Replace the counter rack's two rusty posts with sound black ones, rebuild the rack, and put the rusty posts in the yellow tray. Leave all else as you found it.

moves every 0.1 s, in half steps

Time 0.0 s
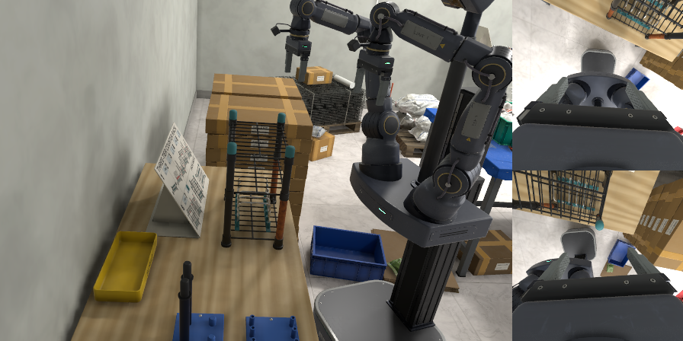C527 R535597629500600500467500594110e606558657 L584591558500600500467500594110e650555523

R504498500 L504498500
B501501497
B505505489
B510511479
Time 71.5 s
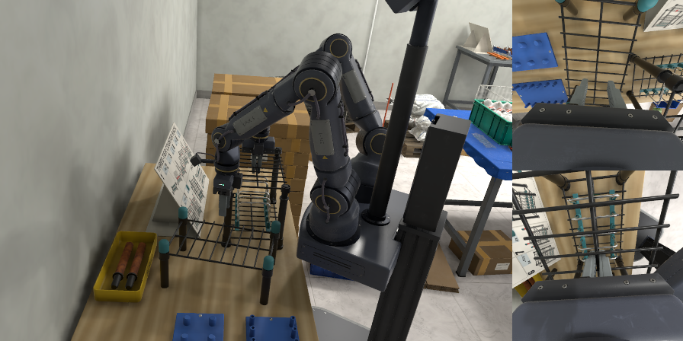C527 R507677591501600499600499504006e565567611 L484670515500600500515500599036e533559482

R502522500
R504518500
R504514500
R502506500
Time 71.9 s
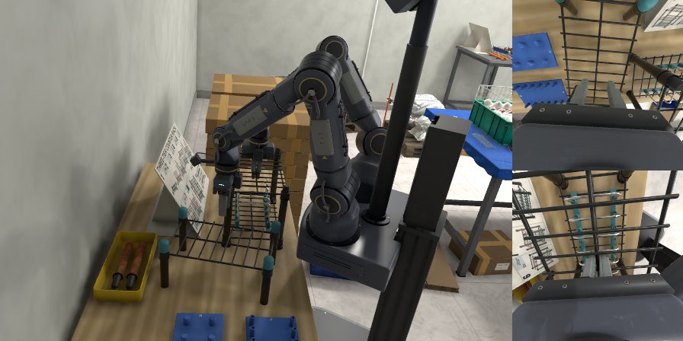C527 R508681590501600499600499504006e562569610 L484670515500600500515500599036e533559482

hold
R502496500
hold
L504502500
L504522500
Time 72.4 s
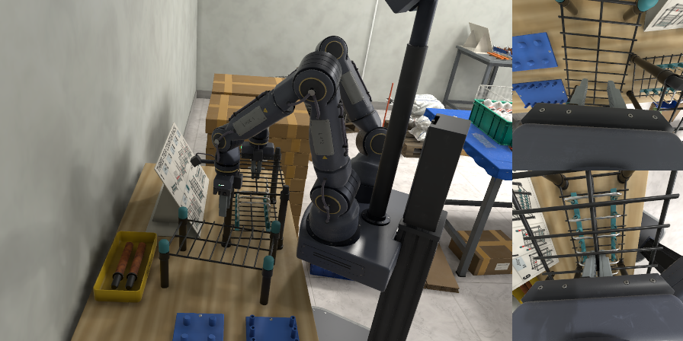C527 R507681590501600499600499504006e562569610 L484671515500600500515500599036e533559482

L502546498
L502564498
L502574498
L502578500
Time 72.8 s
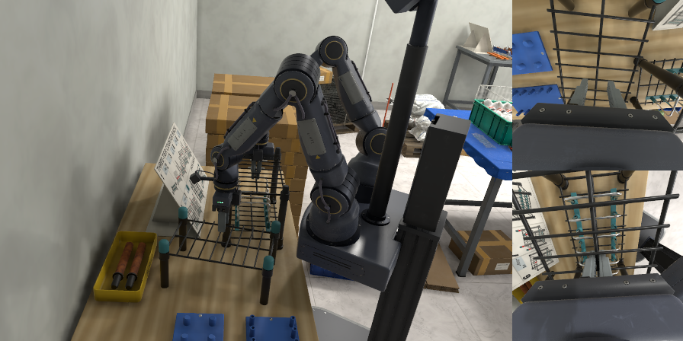C527 R507681590501600499600499504006e562569610 L484686515500600500515500599036e522562487

L504576500
L504566500
L502554500
L502544500
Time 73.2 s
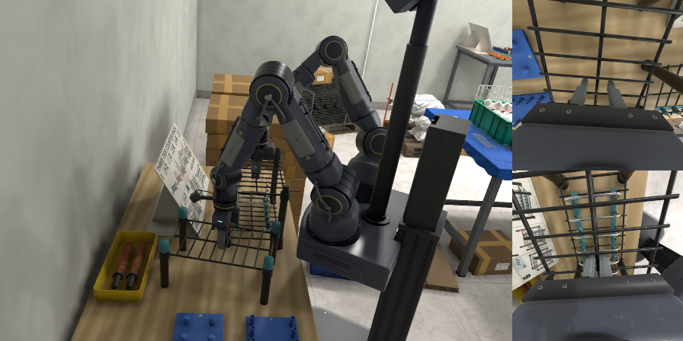C527 R507681590501600499600500504006e562569610 L484700515500600500515500599036e509569495

L502532500
L502518500
hold
hold
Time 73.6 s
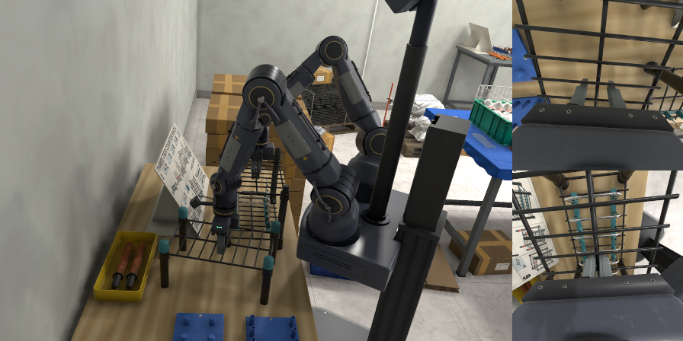C527 R507681590501600499600499504006e562569610 L484704515500600500515500599036e505572497

R502500500500500500530 L502498502500500502464
hold
L502498500
hold
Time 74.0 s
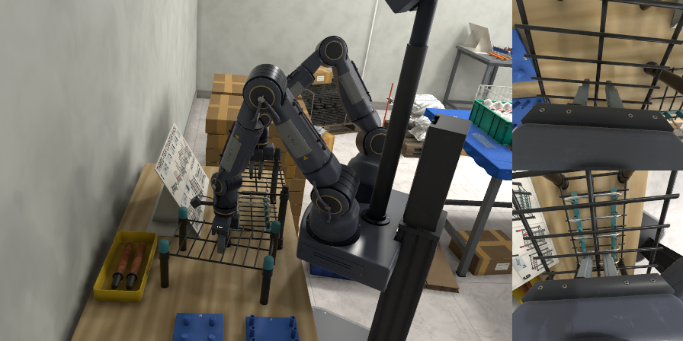C527 R507681590501600499600499504026e561569610 L484704515499600500515500599022e506571498

hold
hold
hold
hold
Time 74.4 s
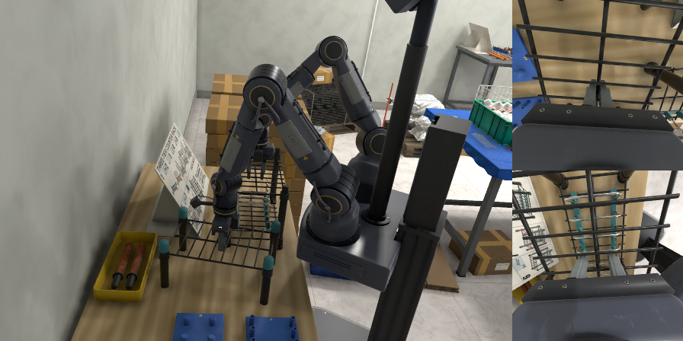C527 R507681590501600499600499504036e561569610 L484704515499600500515500599006e506571497

L502496502
L502486502
L502472502
L502466500
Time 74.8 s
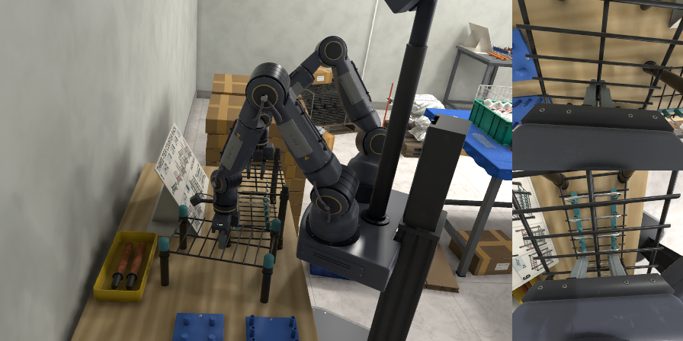C527 R507681590501600499600499504036e561569610 L484701515500600500515500599006e507570496

L502466500
L502476500
L502482502
hold
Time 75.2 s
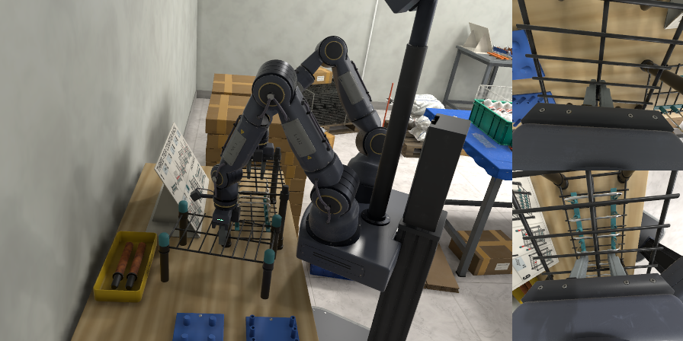C527 R507681590501600499600499504036e561569610 L484697515499600500515500599006e511568494

hold
hold
R504470502 L500470498500502500500
R508440501 L496444496500504500500
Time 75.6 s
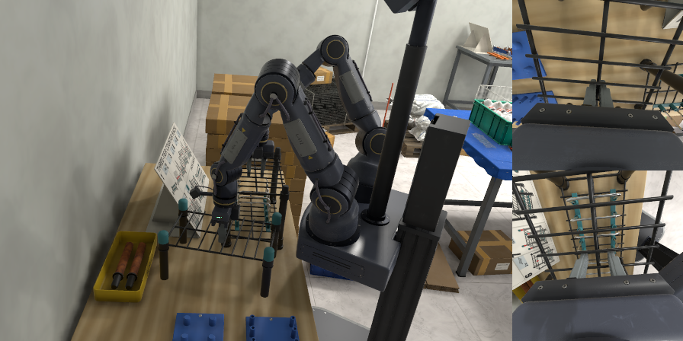C527 R507677591501600499600499504036e563568610 L484694515500600500516500599006e513567493

R532428504 L492418499502512500500
R561428508 L492402503500524500500
R581432513 L495392512500532502500
R589438514 L497392522500534502500
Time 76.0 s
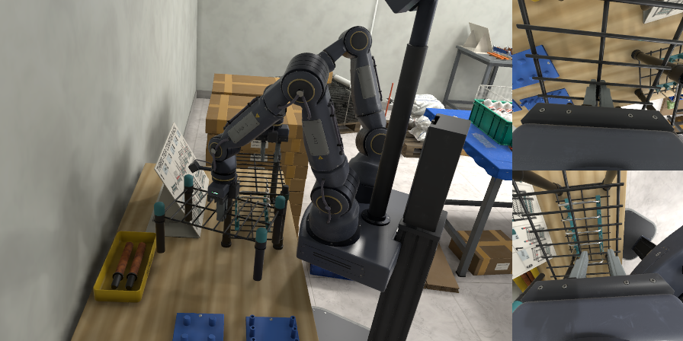C527 R521662592500600500600500504036e580561612 L482674516500600500535500594006e527561485

R595440516 L500392534500536502500
R597442516 L505398546500536502500
R597442514 L512406561500536502500
R597442514 L517412571500536502500
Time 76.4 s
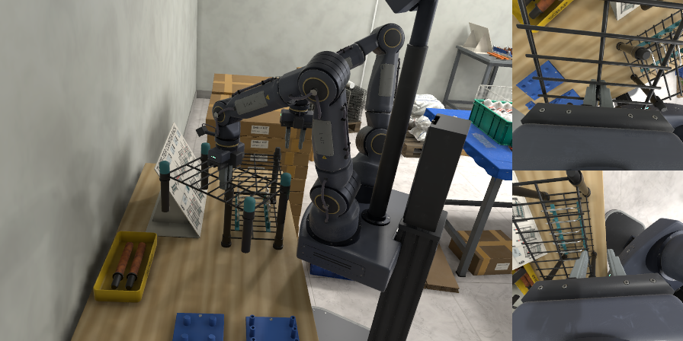C527 R541649595500600499600500504036e606557614 L484654527500600500559500580006e536559481

R597442514 L521420581502536500500
R595444512 L526428587502536500500
R579456509 L528440586500536502500
R561468508 L530444590502536502500
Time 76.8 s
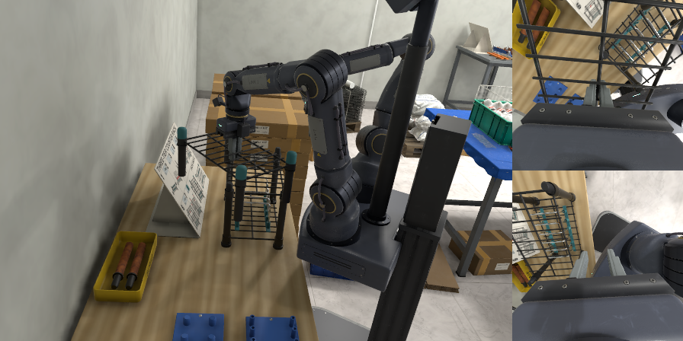C527 R558639597500600499600500504036e632561615 L488641543500600500577500563006e534558484

R534482504 L534448592502536500500
L536454594500536500500
L536462594500536502500
L538468598502536502500
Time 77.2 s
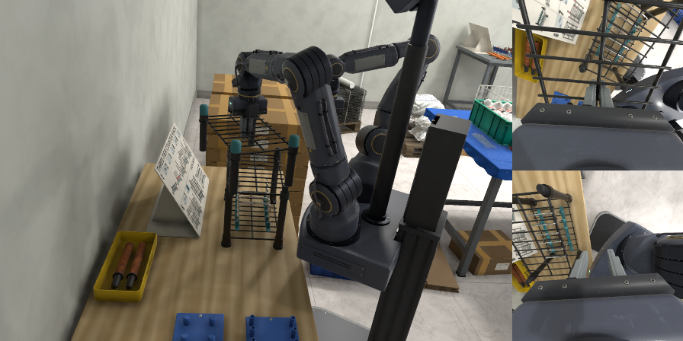C527 R562637598501600499600500504036e636562615 L496632564499600500592501539006e528559494

L542478599502536500500
L542490595502534500500
L540510588502532500500
L535526570502528500500
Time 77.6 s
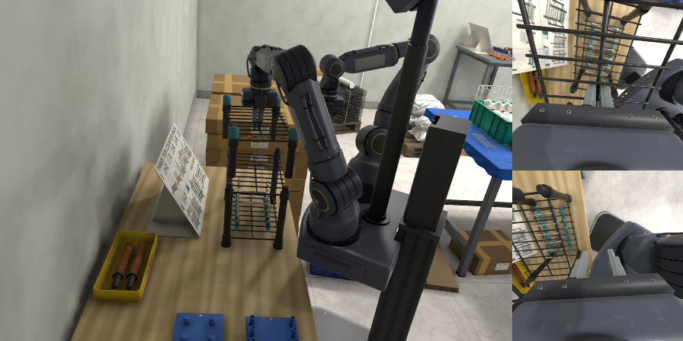C527 R562637598501600499600499504036e636562615 L506633587500600500599500510006e522562509

L523534541502518500500
R502498498 L509532513502508500500
L502516498
L500500496
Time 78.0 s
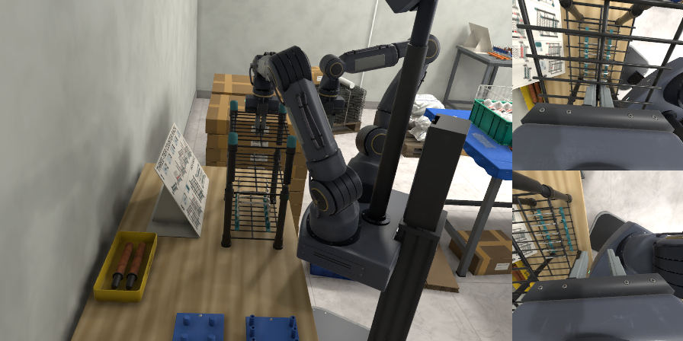C527 R562637598501600499600499504036e636562615 L508639591500600501600500504006e520563515

L500492498500500502500
hold
hold
R502500498502500502500
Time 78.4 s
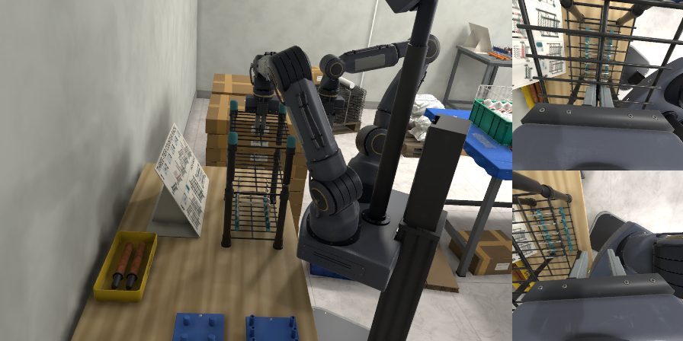C527 R562637598501600499600499504036e636562615 L507639591499600501600501504006e520563515

hold
R502498498500500500500 L502494496
L500494494
hold
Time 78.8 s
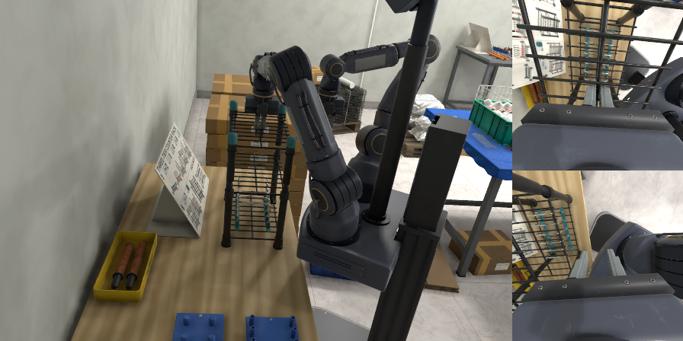C527 R562637598500600500600500504036e637562615 L507639590499600501600501504006e520563514

hold
hold
L504494500
L504498500
L504502500498500500500
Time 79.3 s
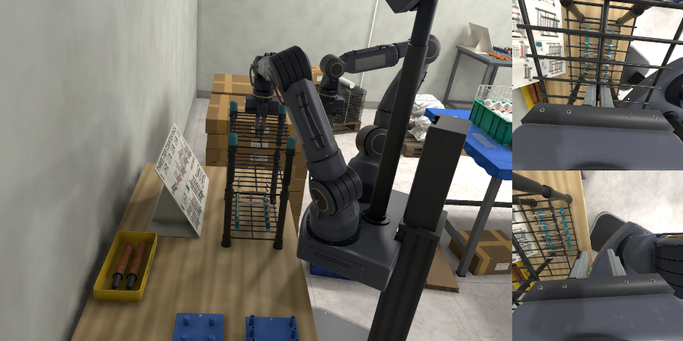C527 R562637598500600500600500504036e637562615 L507640591499600501600501504006e520563515

L502504498
L502504498
L500502498
L500502498
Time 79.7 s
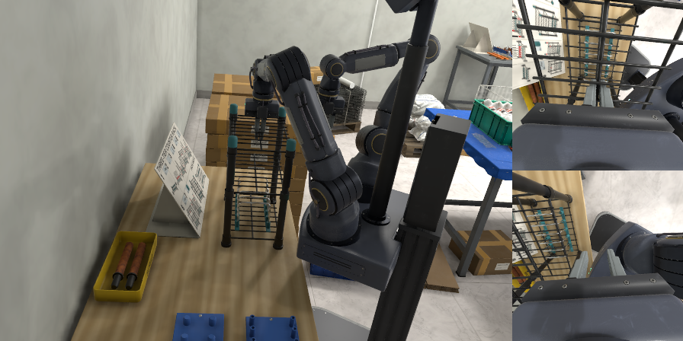C527 R562637598500600500600500504036e637562615 L507643591499600500600501504006e519564516

L502502498
L502502498
L502502498
L502504498
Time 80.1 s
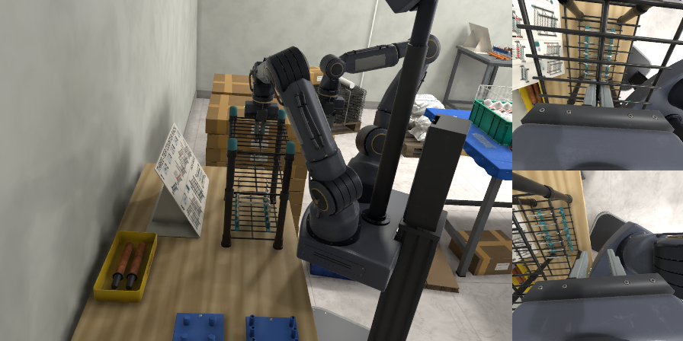C527 R562637598500600500600500504036e637562615 L507645591499600500600501504006e519564516

L502504498
L502502498
L502502498
L502502498
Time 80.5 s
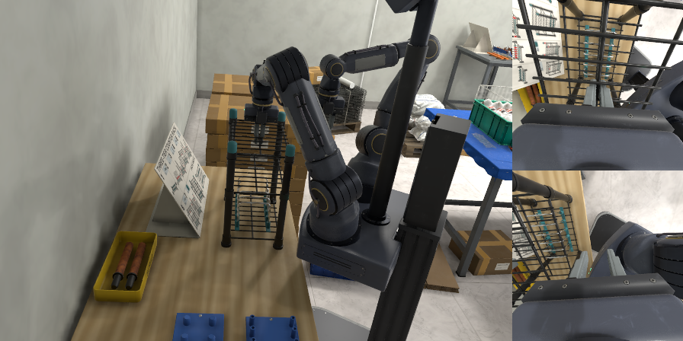C527 R562637598500600500600500504036e637562615 L507647591499600500600501504006e518565517

L502502498
L502502498
hold
hold
L502492498
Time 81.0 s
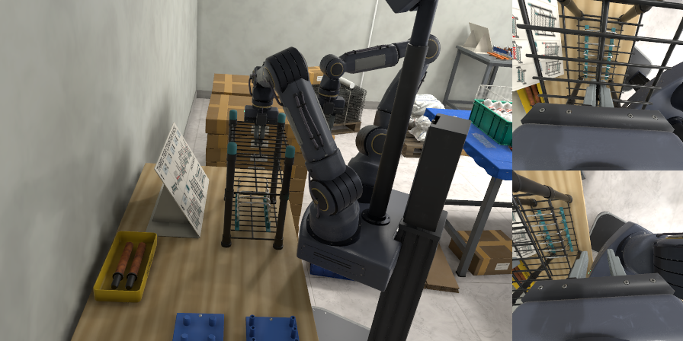C527 R562637598500600500600500504036e637562615 L507648591499600500600501504006e518565517

hold
hold
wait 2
L502500498500500500530
hold
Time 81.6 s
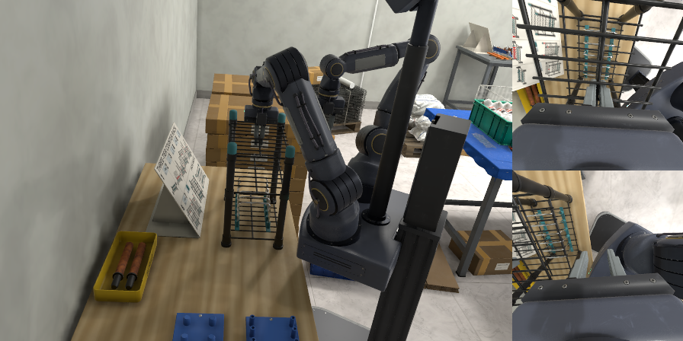C527 R562637598500600500600500504036e637562615 L507649591499600500600501504006e518565517

hold
hold
hold
hold
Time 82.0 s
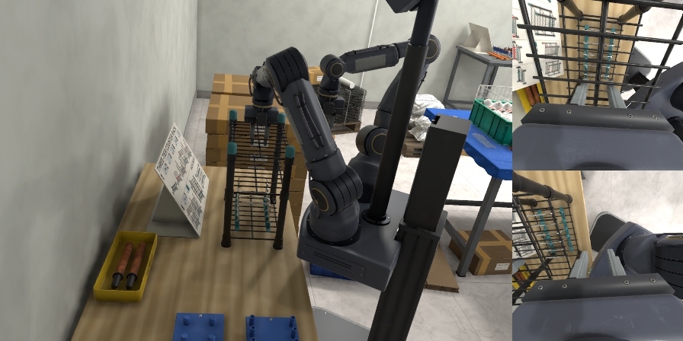C527 R562637598500600500600500504036e637562615 L507648591499600500600501504036e518565517

hold
hold
L502488498
L502464498
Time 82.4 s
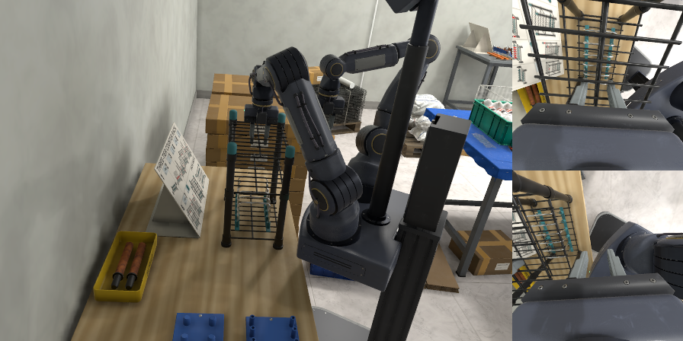C527 R562637598500600500600500504036e637562615 L507647591500600500600500504036e518565517

L505442492500500500524
L511426481
L518422467
L527424452
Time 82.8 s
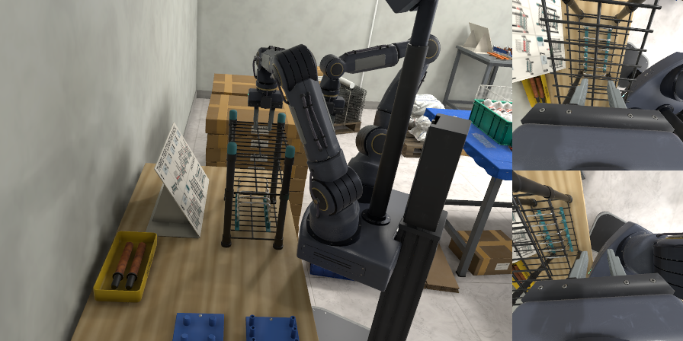C527 R562637598500600500600500504036e637562615 L510631586499600500600501504042e523561511

L532432442
L536436438
L532442444
L527454456
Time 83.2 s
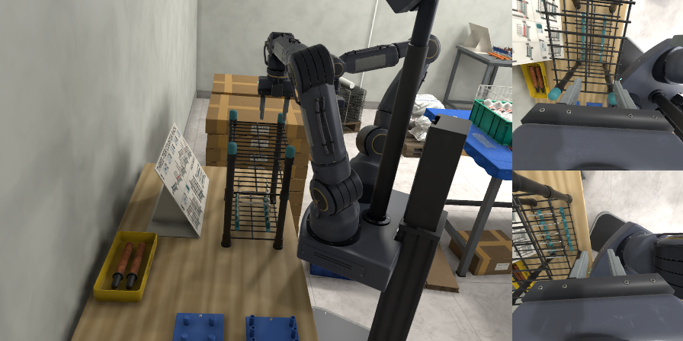C527 R562637598500600500600500504036e637562615 L517618573499600500600501504060e530558497

L518470471
hold
hold
hold
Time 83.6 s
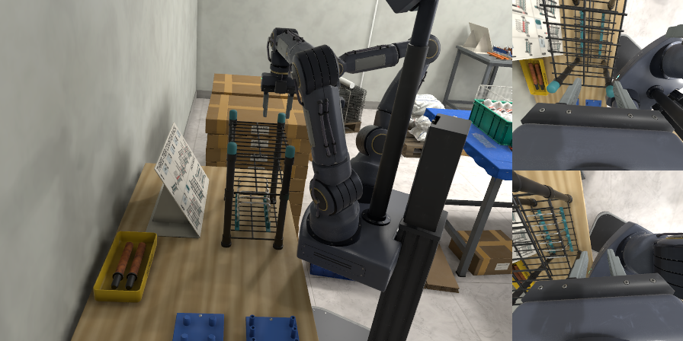C527 R562637598500600500600500504036e637562615 L519615571500600500600500504060e532557494

hold
hold
hold
hold
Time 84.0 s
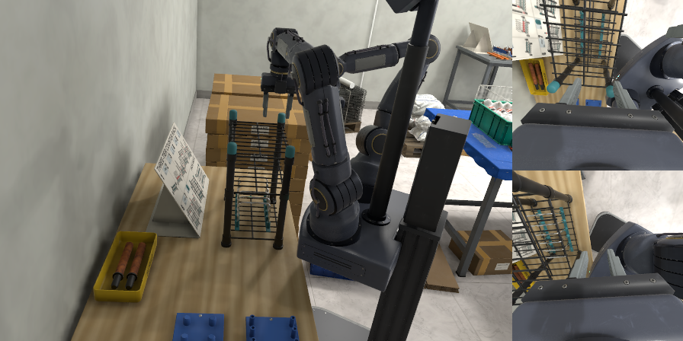C527 R562637598500600500600500504036e637562615 L519615571500600500600500504060e532557494

hold
hold
hold
hold
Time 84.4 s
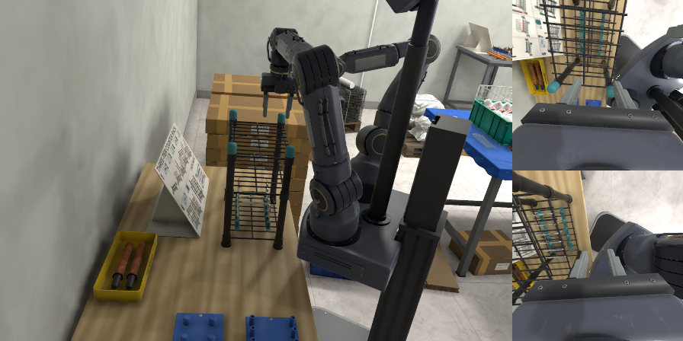C527 R562637598500600500600500504036e637562615 L519615571500600500600500504060e532557494

done
